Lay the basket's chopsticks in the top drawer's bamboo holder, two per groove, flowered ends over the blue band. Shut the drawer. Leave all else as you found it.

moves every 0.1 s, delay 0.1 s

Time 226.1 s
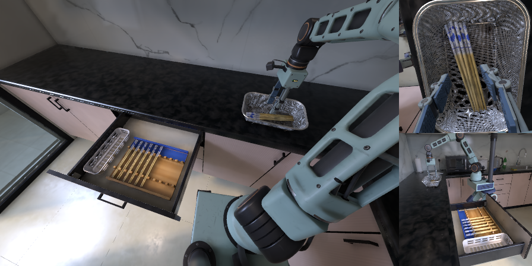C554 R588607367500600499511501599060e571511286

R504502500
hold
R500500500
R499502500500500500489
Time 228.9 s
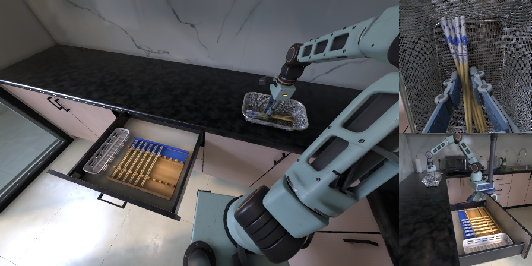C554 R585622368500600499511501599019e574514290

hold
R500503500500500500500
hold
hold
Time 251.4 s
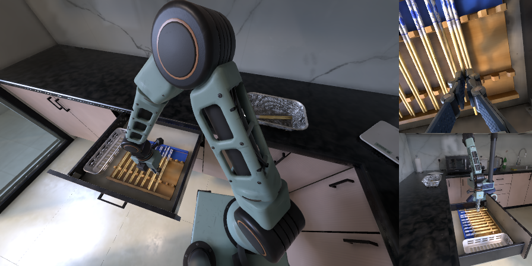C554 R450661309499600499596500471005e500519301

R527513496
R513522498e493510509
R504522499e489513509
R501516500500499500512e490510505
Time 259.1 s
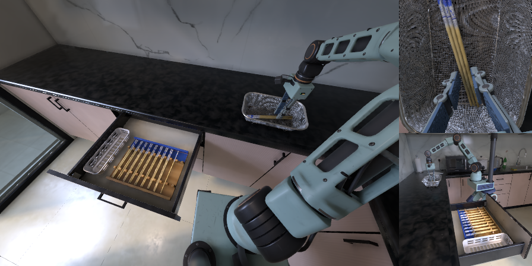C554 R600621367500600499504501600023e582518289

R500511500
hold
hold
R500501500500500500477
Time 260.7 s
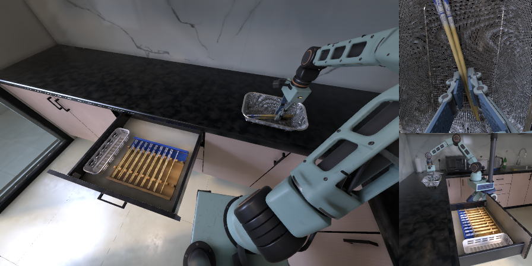C554 R600624367500600499504501600010e582518289

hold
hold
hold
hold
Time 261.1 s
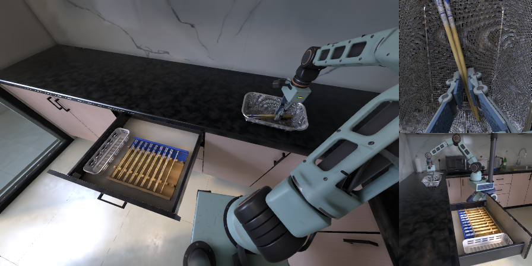C554 R600624367500600499504501600010e582518289

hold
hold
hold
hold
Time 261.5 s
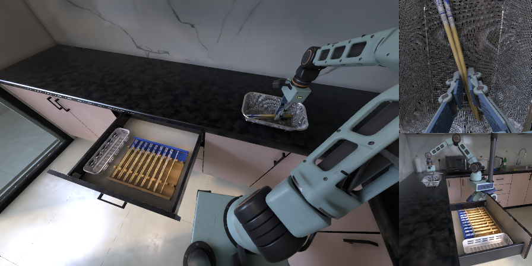C554 R600624367500600499504501600010e582518289

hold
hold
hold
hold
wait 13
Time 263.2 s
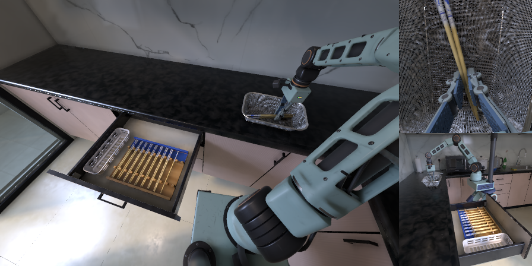C554 R600624367500600499504501600010e582518289

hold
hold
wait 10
R500494500
R500483500
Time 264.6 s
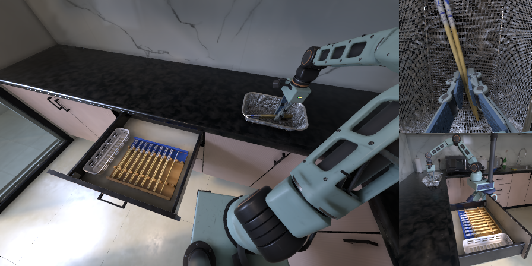C554 R600624367500600499504501600010e582518289

R501474501
R501469502
R503468507
R505469513
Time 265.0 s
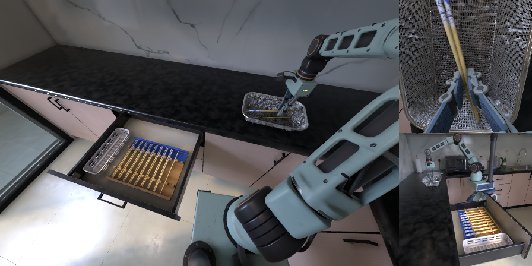C554 R600612367500600499504501600010e579516287

R508473521
R511477529
R512483529
R510489524
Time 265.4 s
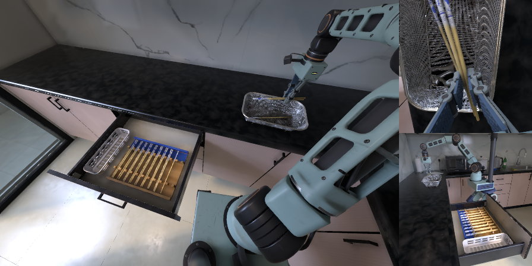C554 R604601377500600499504501600010e581521296

R506494514
R502497506
hold
hold
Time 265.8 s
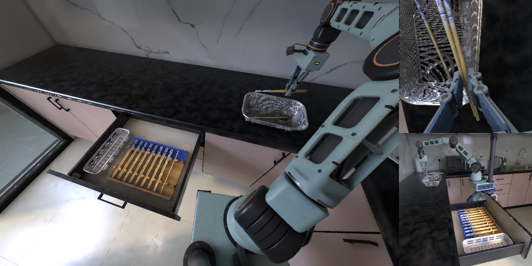C554 R607598382500600499504501600010e582524299

hold
hold
hold
hold
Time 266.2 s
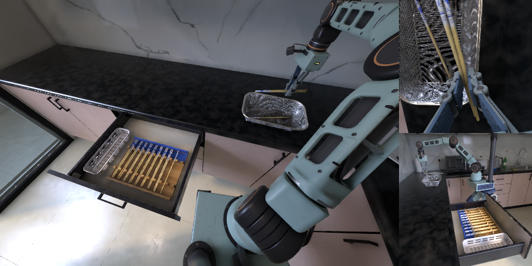C554 R607598382500600499504501600010e582524299

hold
hold
hold
hold
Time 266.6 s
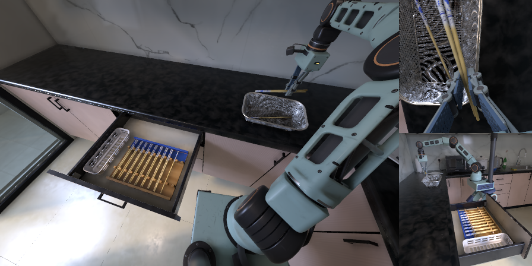C554 R607598382500600499504501600010e582524299

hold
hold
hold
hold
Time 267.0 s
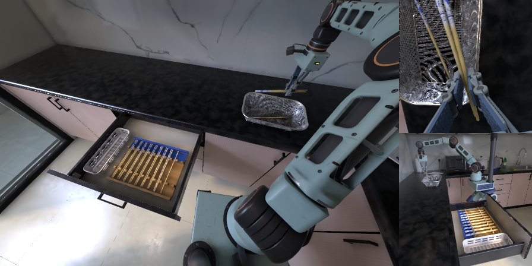C554 R607598382500600499504501600010e582524299

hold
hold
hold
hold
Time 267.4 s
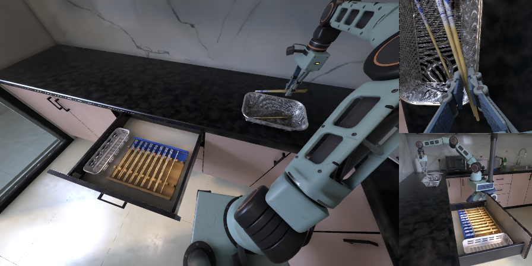C554 R607598382500600499504501600010e582524299

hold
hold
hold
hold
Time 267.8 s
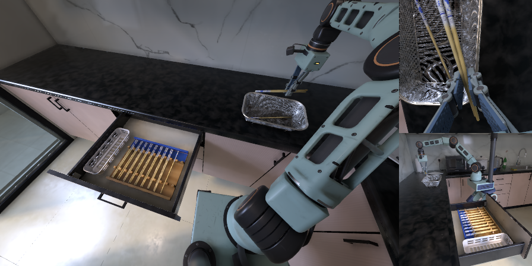C554 R607598382500600499504501600010e582524299

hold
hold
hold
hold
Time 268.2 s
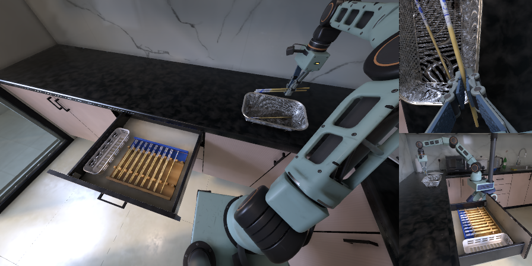C554 R607598382500600499504501600004e582524299

R487500499500505500500
R471500496501510500500
R454500494501515499500
R444501492501519500500
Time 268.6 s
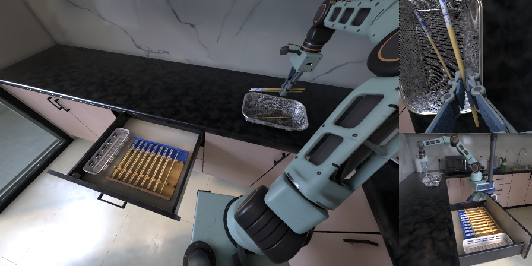C554 R595598381501600500517500598004e576518296

R439502490501521501500e474479486
R439502488501521501500e474481486
R439503485500521501500
R438504482500521500500
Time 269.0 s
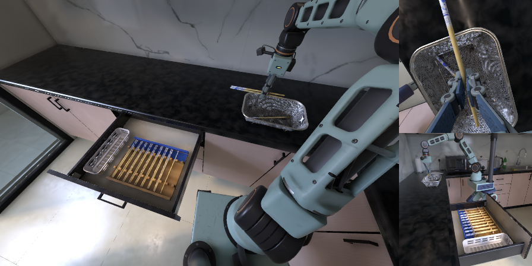C554 R568600376501600502547498588004e563509290

R440506479501520500500
R442507476501520501500
R445508472500519501500
R446509469500519500500
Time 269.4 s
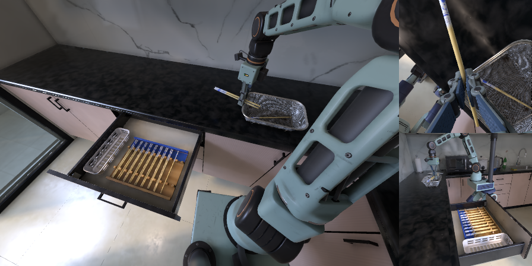C554 R543603366502600503571496570004e550503282

R448511466500518500500
R449512463500517500500
R452513460500516500500
R454514458500516500500
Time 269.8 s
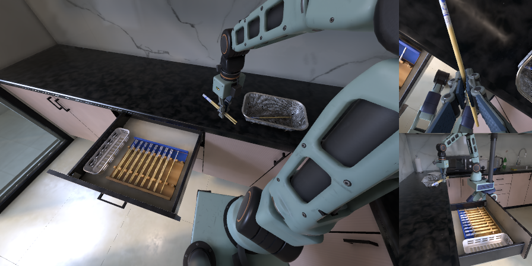C554 R521608350504600504586495550004e539499272

R454515458500516500500
R455515458500516500500
R455515458500516500500
R455516459500516500500
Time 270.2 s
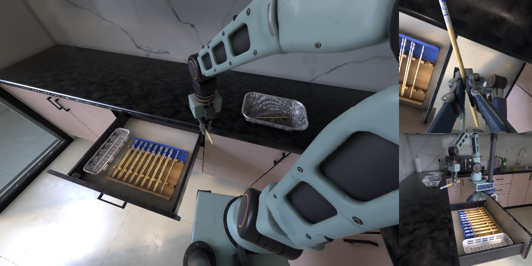C554 R501615332506600504596493528004e533498265

R455520460500516500500
R457523461500516500500
R459529464500517500500
R461535467500517500500
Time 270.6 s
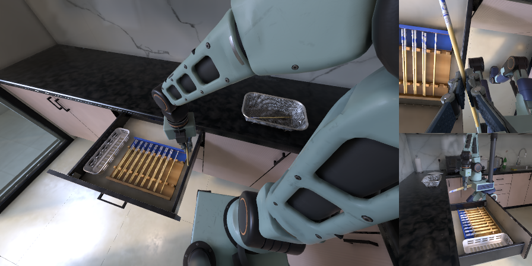C554 R482625316508600504600492504004e530499273

R465544473500516500500e480518554
R470550479500515500500
R476555485500514500500
R481555489500513500500
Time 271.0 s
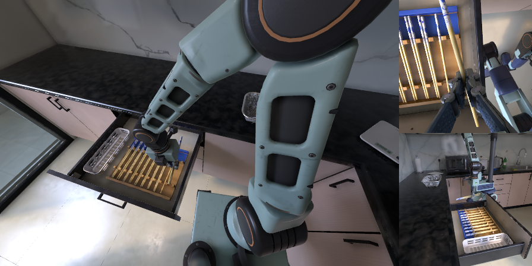C554 R469646306510600501598491482004e517509295

R487549493501510501500
R492538496501506501500
R498531498501503501500
R501526501
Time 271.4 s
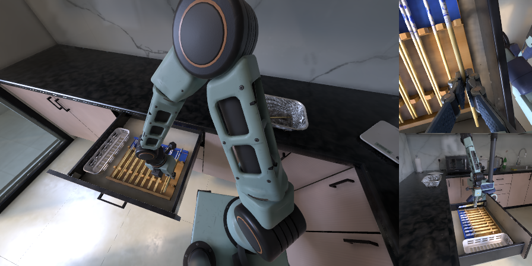C554 R465664303510600501596491473004e502519303

R502520501500501500500
R502514500500500500512
R501507500
hold
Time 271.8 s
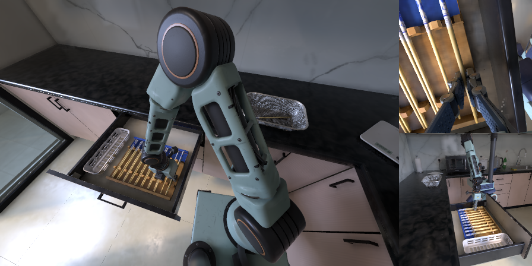C554 R465671303509600501596491472017e498523304

hold
hold
hold
R503498508e509501507
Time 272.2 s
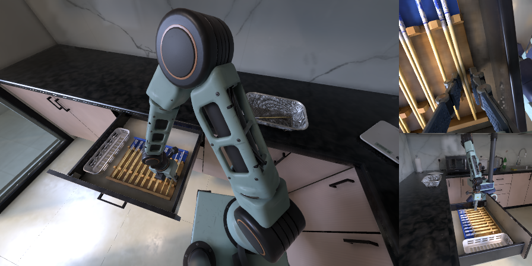C554 R465671303509600501596491472018e498522304

R505495516499501500500e515500511
R507494519e517499511
R507495519499500500500e516499510
R506495519499500501500
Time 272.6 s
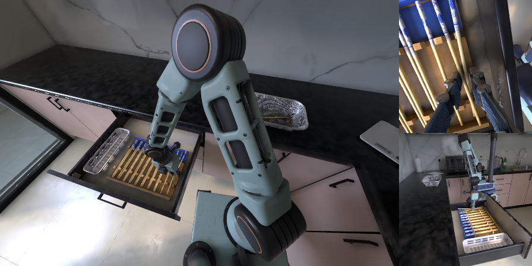C554 R468669311509600499596491472018e504523309

R506495519
R506495518499500500500
R506496517499500500500
R504500512
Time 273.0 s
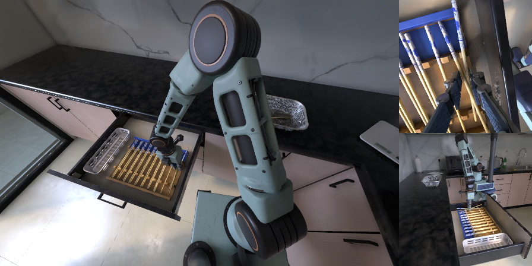C554 R471667319508600498596491472018e511523312

R502505505
R498505502
R496502501500500500500
R496500501
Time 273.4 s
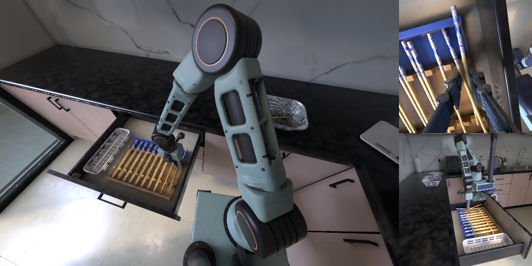C554 R470668320508600498595491472018e510524313

R496498501
R498492500
R501488500
R502491500
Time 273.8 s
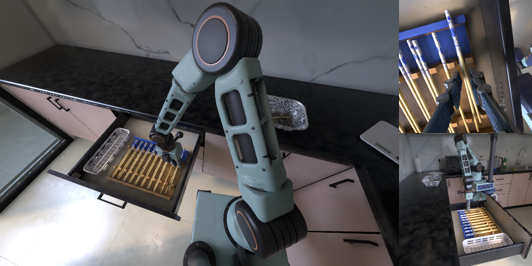C554 R470665320508600498596491472018e511522312

hold
hold
hold
R501506500501500504500
R502511499502500508500
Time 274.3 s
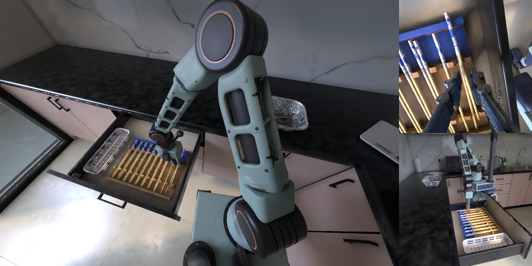C554 R470665321508600498596492472018e512522312

R505508499502500507500
R505501498
R504494499
R502491500
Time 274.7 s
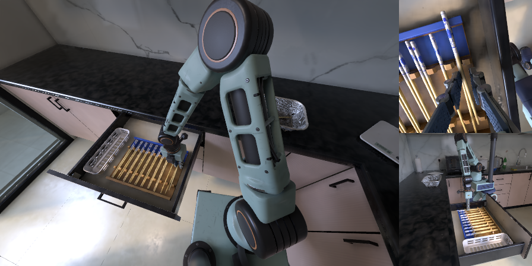C554 R472667320500600500596500472018e514520310

R501493500
hold
hold
hold
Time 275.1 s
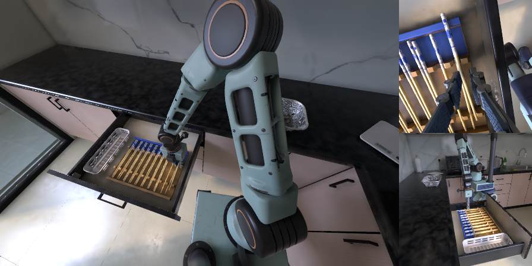C554 R472664320500600500596500472018e515519309

R495495494500500500504
R490492487
R490497486
R493506490
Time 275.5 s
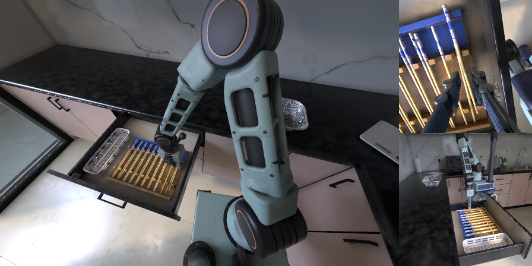C554 R469663316500600500596500472022e513517307

R496511494
R498513497e492509507
R499514500
R500513501
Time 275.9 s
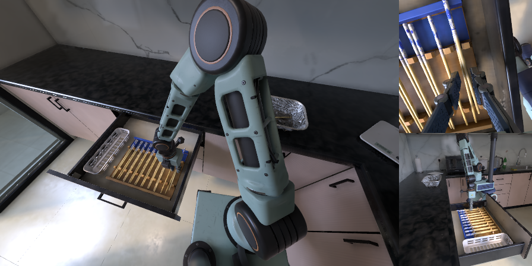C554 R468668314500600500596500472022e509521309

R500508500
hold
hold
R500500500500500500478
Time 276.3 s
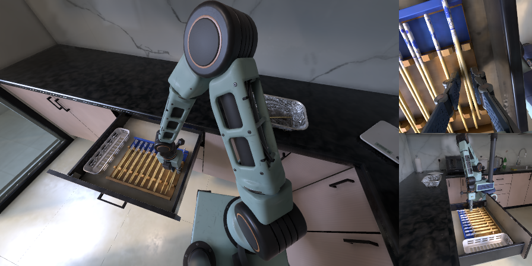C554 R468670314500600500596500472022e507522310

hold
hold
hold
hold
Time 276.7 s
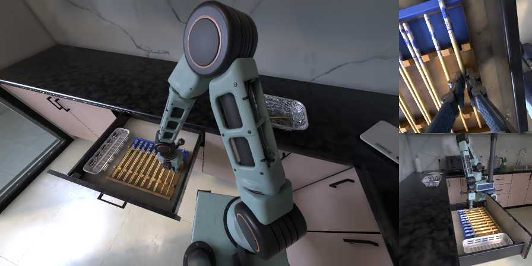C554 R468670314500600500596500472006e507522310

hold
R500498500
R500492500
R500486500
